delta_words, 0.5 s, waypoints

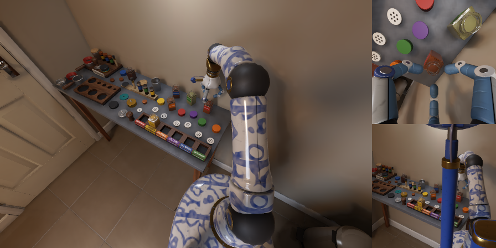R 124 585 600, -1 100 0, 50 0 87, 47, tips 0 -32 133, 27 15 132, -28 16 133. Base. Camera 1519, 0 81 58, 100 0 0

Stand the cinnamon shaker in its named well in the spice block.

R right 5 down 8 away 1 tipaway 0 open 1t500500500i500500500m500500500
